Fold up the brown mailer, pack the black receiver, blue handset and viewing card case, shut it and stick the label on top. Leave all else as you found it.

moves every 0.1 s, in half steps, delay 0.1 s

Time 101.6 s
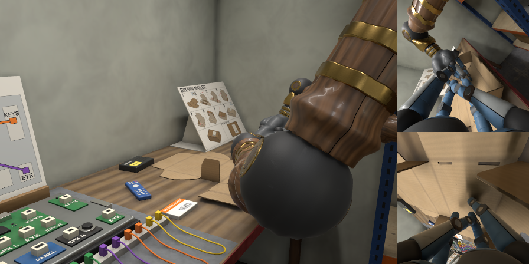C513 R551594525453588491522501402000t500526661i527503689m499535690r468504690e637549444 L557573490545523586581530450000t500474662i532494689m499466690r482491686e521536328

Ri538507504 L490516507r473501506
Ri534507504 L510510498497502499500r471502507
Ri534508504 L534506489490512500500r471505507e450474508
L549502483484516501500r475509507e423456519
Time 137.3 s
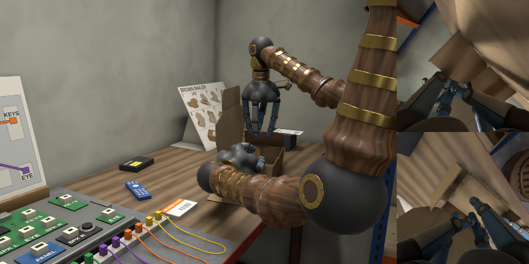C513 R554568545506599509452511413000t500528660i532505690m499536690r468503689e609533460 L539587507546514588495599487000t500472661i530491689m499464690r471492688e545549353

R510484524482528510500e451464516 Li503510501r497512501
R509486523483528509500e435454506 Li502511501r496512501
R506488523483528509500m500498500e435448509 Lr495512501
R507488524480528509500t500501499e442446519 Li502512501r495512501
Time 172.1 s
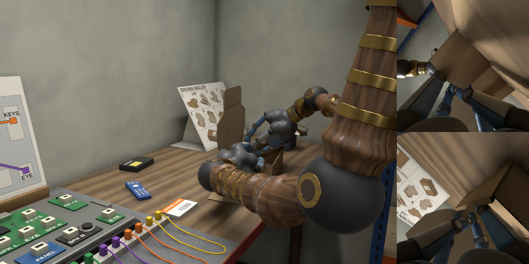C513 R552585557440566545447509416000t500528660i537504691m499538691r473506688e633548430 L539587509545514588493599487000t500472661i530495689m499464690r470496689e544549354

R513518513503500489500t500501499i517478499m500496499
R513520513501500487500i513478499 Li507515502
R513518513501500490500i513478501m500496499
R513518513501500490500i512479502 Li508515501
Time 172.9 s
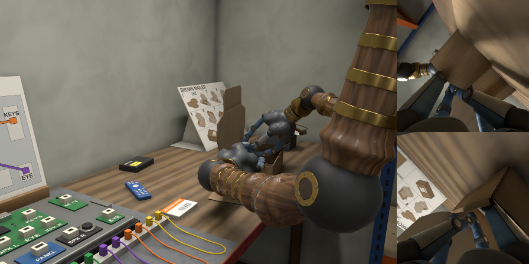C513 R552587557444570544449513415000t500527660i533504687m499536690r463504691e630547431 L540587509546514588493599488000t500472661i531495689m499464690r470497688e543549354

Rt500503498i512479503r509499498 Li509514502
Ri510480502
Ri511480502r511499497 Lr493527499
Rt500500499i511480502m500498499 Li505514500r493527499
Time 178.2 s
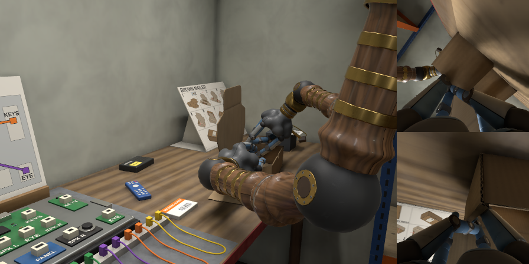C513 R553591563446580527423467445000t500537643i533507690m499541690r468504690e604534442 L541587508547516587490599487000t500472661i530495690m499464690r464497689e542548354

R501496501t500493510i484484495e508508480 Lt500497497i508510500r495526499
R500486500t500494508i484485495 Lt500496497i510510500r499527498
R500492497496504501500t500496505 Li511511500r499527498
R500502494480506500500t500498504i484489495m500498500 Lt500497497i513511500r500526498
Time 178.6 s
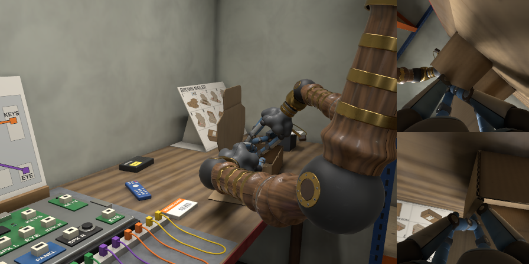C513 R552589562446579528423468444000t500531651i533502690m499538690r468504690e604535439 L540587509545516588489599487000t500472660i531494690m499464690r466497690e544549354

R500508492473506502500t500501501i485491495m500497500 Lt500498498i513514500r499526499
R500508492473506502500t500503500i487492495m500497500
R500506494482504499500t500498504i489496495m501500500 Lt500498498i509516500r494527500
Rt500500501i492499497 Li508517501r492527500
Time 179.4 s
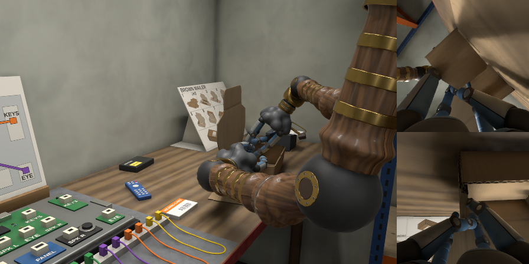C513 R552590559447583514421457457000t500531654i519494685m499539690r468504690e598530446 L539587509546514588493599488000t500472660i538491688m499463690r472496689e543549354

R501504501t500497503i501504500 Li503521502
Rt500495506i502504501m500498500 Lr490527500
Rt500499502i504505501m500497500 Li503521500
Rt500495505i505506501m500498500 Li503520500
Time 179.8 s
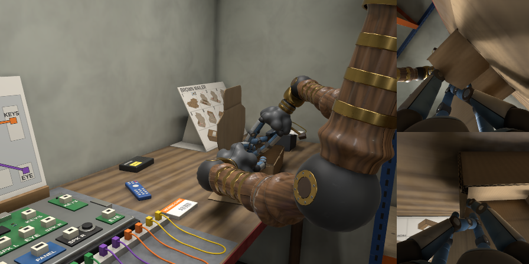C513 R552590559447583514421457457000t500531655i522500686m499540691r468504690e598530446 L539587509546514587493599488000t500472660i537494690m499463690r469496689e543548354

Rt500501500i506505502m500499500 Li503520500r492527499
Rt500497504i506503502m500497500 Li502520500
Rt500502499 Li502519500
Rt500501499i506500502m500495499 Li503519500
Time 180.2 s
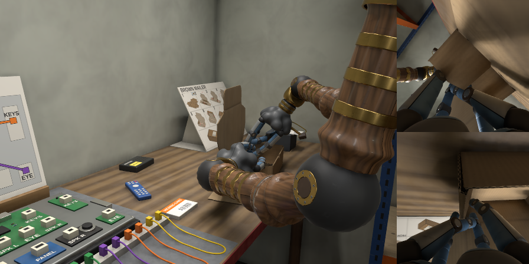C513 R552590559447584514421457457000t500531657i529508688m499540691r468504690e598530446 L539587509546514587493599488000t500472660i533495689m499463690r469496689e543548354

Rt500502498i506499502 Li505518501r490527500
Rt500502498i505498501m500494499 Li506517501
Rt500502498i503498501m500496499
Rt500502497i502497500 Li507516501r492528499
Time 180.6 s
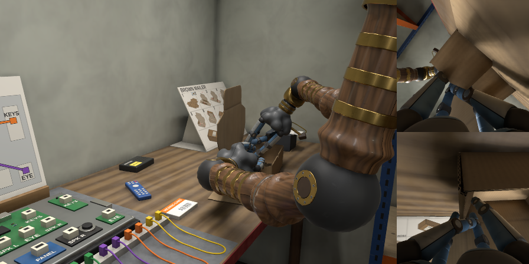C513 R552590559447583514421457457000t500531657i535508690m499540691r468504690e598530446 L540587509546515587492599487000t500472660i532497690m499463690r467496690e543548354

hold
Rt500500499i498497499m500498500 Li505515500r493528499
R501494501t500501498i497498500m500495499e492496500 Li500515499
R501484501t500499500i498498500
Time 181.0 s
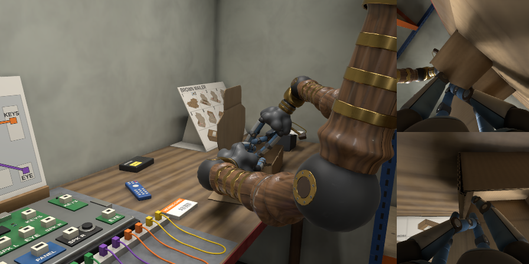C513 R552590559447583514421457457000t500531656i536506690m499540691r468504690e598530446 L540587509546515587492599487000t500472660i532496690m499463690r467496690e543548354

R497482500500504500500t500497503i496498499m500497499 Li507514501r494528499
R500506500500500500500t500500501 L500500500500500500500i509514501
Rt500500501i496499499
Rm500495499 Lt500498498i506510500r495523498
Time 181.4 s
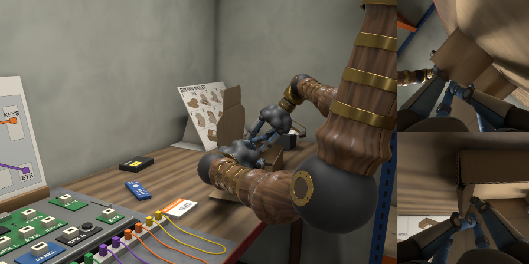C513 R552589559447584514421457457000t500530657i532505689m499538690r468504690e597530445 L539586509546519587489598484000t500472660i535505690m499463690r466508690e541548353

Rt500499501 Li503507500r496515499
Li503506500r496513499
Ri498500500 Li503504500r497511499
Rm500499500 Li502502500r498509499
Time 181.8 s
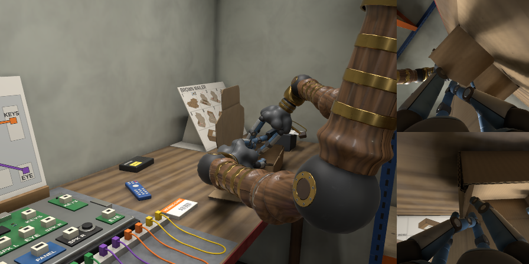C513 R552589559447583514421457457000t500529658i533505690m499536690r468504690e598530445 L540585509546517587490599486000t500472660i537506690m499463690r466508690e543549353

Li502501501r497508500
Rm500499500 Li501501501r496507500
Ri499499500m500499500 Li499500500r497507500
Li496499499r498506500
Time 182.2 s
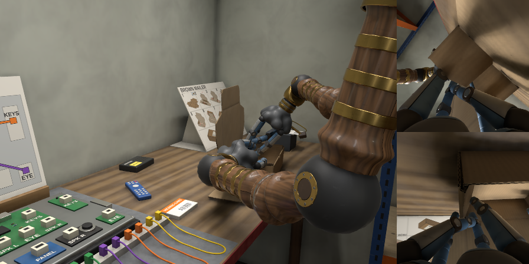C513 R552589559447583514421457457000t500529658i532505690m499538690r468504690e598530445 L540586510546516587490599487000t500472660i539502691m499463690r467505690e543549354

Ri500499500 Li496498499r498509500
Ri501499500 Li495497499r498508500
Rt500501500 Li495497499r498507500
Ri500499500m500497500 Li495498499r499507500
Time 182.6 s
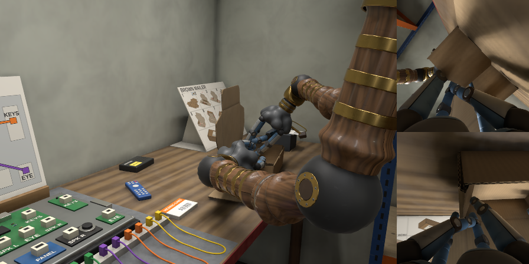C513 R552589559447583514421457457000t500529658i533505690m499538691r468504690e598530445 L540586510546516587490599487000t500472660i534496690m499463690r467502690e544549354

Ri499499499 Li497499499r499506500
Rt500498501i498499499m500495499 Lr499505500
Rm500495499 Lr500504500
Rt500497502 L501508496r500503500
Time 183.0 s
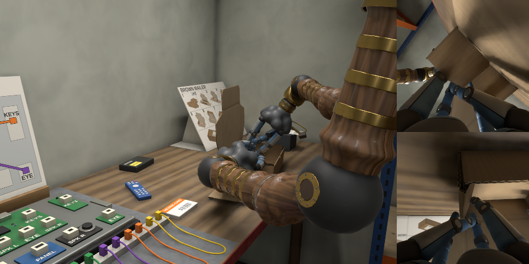C513 R552589559447583514421457457000t500529659i533505689m499538691r468504690e598530445 L539586510546516587491599487000t500472660i530494689m499463690r467500690e544549354

R501506499t500502499i497500499m500495499 L501510496r500503500
R500518497t500502498 L501512496
R500526497i497499499 L501516496i500503501r500504500
R501530499t500497503i499499500m500495499 L501518496
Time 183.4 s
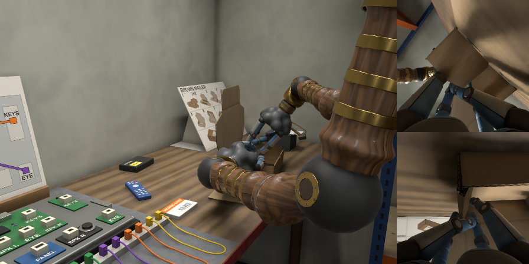C513 R552591559447583514421457457000t500531656i530506689m499539691r468504690e598531445 L539587509546516587491599487000t500472660i531492689m499463690r467497690e544549354

R503538500500502500500t500495504i501499501m500496499e503502503 L503518497i500505500
R501542501i502500501m500496499 L501516499i497506499r500507500
R501544501t500494505m500497499 Lr500508500
R500544500t500491508m500498499 Li504507501r499509500
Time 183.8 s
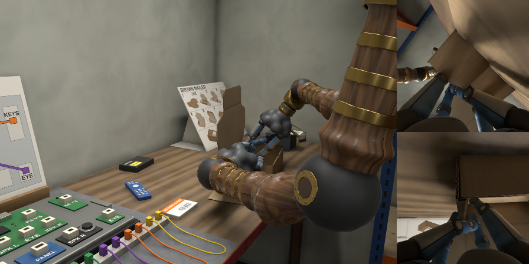C513 R552592559447583515420457457000t500536651i531505689m499543691r468504690e598530445 L539587509546516587491599487000t500472660i527492688m499463690r469494689e543548355

R500546500t500489510 Li506507502r499510500
R499546499t500486513 Li507508502r498510500
R500546497t500484516m500494499 Li507509502r497511501
Rt500483518 Lr497511501
Li505510501r497512501
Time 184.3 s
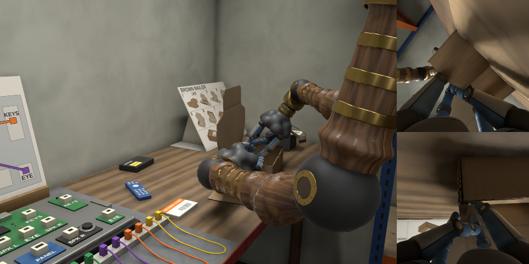C513 R552593559448584515420458457000t500541643i531505689m499546691r468504690e599530446 L539587509546516587491599486000t500472660i531492689m499463690r470494689e543548355

Rm500495500 Li506510501
Rm500494499 Li505510501r497512500
Rt500483518m500495500 Li505510501r497512500
Li504511501r496512501
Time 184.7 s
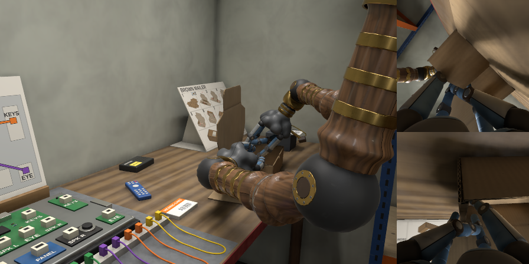C513 R552593559448584515420458457000t500541644i531505689m499547691r468504690e599530446 L539587509546516587491599486000t500472660i533493690m499463690r469495689e542548355

Rt500484517 Lr497512501
Rm500495500 Lr497512501
R499536496 L501518501i503511500r497512500
R499522496m500494499 L501520501i502511500
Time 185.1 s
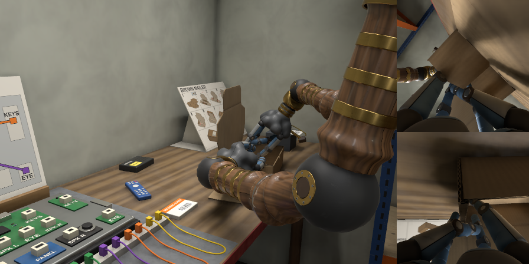C513 R552593559448584515420458458000t500541644i531505689m499550692r468504690e598530446 L539587509546516587491599486000t500472660i534493690m499463690r469496690e542548355

R499510499t500483513m500493499 Lr496513501
R500498500t500486515m500495499e500500494 L503522500i503512501r495513501
R503496506511496503500t500486511e506506486 Lr495514501
R506498514523494503500t500490509m500494499 Li504513501r495515501
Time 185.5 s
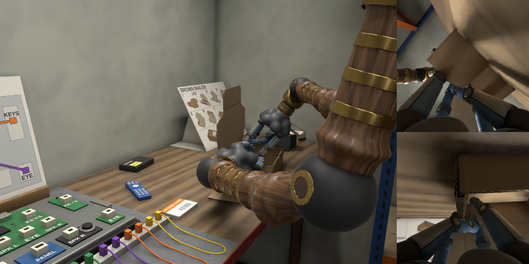C513 R552591558448584514420458457000t500534649i531505689m499545691r468503690e598530445 L539587509546517587491599486000t500472660i531493689m499463690r469494689e542548354

R507498515530494501500t500495505m500494499
R507498515530494501500t500498505m500494499 Lr494516501
R506498514520496503500t500503501m500495499 Lr494517501
R506500511509498503500t500502500m500499500 Lr493517501
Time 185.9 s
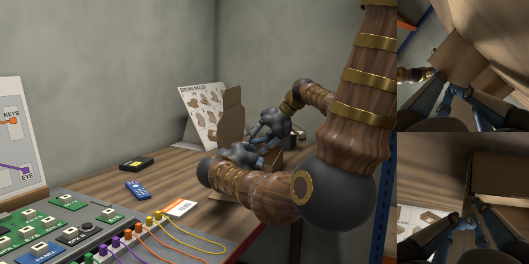C513 R552590561447580528422467446000t500530653i535507690m499539690r468504690e604535439 L539587509546517587491599485000t500472660i531494689m499463690r468494690e542548354

R504502510t500499503i495496499 Li505513501r493517501
R504502510t500496505i493495499 Lr494518500
Rt500492508i492493499m500499500
Rt500497503i491492498m500499500 Lr499518499
